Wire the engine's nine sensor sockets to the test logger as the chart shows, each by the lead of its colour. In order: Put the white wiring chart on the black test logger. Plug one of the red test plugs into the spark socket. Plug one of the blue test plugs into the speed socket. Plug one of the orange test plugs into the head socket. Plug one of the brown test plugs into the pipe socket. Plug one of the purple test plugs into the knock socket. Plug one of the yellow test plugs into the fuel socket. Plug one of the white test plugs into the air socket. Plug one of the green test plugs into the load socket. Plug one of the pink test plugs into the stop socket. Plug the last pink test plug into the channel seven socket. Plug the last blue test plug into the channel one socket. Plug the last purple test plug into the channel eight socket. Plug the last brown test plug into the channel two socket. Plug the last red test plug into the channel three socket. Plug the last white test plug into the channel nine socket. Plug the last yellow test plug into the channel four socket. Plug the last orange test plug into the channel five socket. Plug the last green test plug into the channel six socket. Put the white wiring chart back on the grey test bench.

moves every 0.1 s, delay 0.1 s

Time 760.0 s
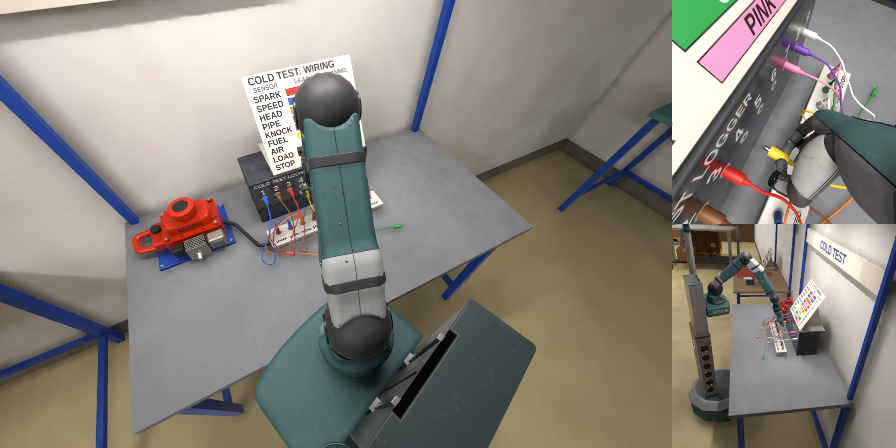C553 R473679416437577509575558533001t518535606i519557607m507545563e497552344 E454554

R496505509
hold
R500500500501500500500
hold
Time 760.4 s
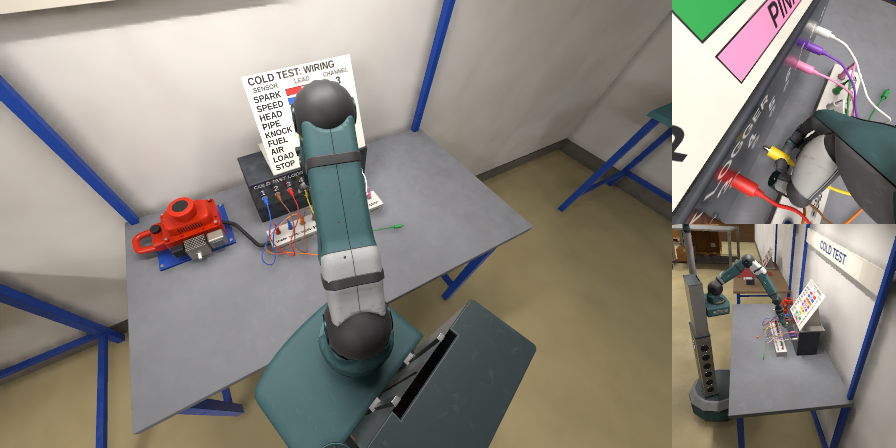C553 R471681419437577508574558534001t518535606i519557607m507545563e496556348 E454554

hold
R499500504502500500500
R498500507503500501500
R497500507
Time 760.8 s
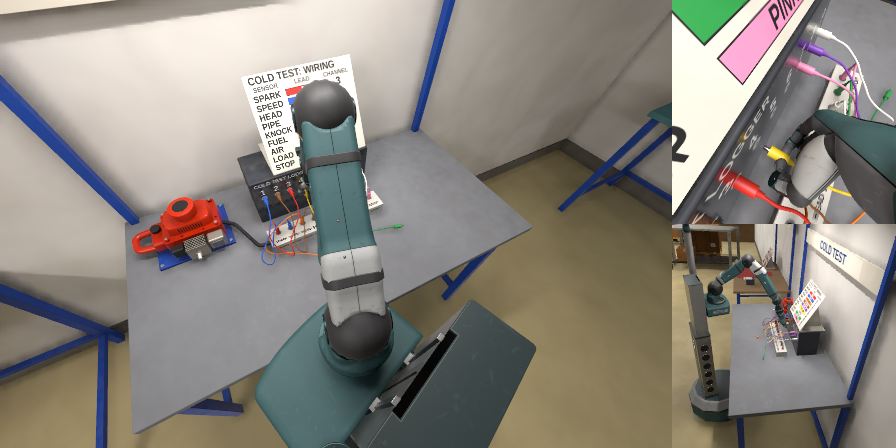C553 R471681420436577509574557535001t518535606i519557607m507545563e495556348 E454554

R497500506501500500500
R498500504
R499499503
hold
